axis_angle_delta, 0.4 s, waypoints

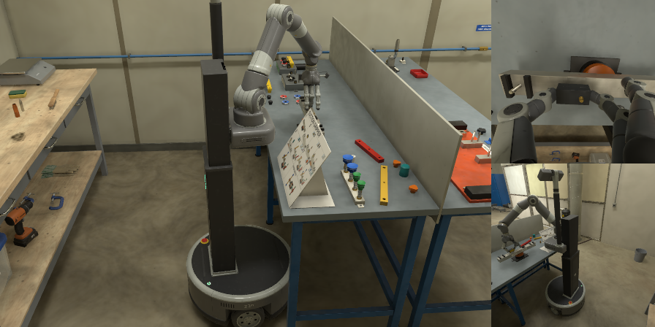R 451 380 154, 0 -3 -100, -9 -100 3, 53, tips 0 -39 175, 30 94 176, 0 37 178, -30 94 176. Base. Camera -217 -1758 1078, 12 85 -51, 99 -15 -1

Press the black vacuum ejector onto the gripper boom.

position: 0.0 0.0 -0.2; rotation: 0.91 -0.40 -0.01 1.2; gripper: 3.8; thumb: 0.0 2.0 -0.5; index: 0.0 0.0 0.0; middle: 0.0 -3.2 -1.0; ring: 0.0 0.0 0.0
base: 0.0 0.0 0.0
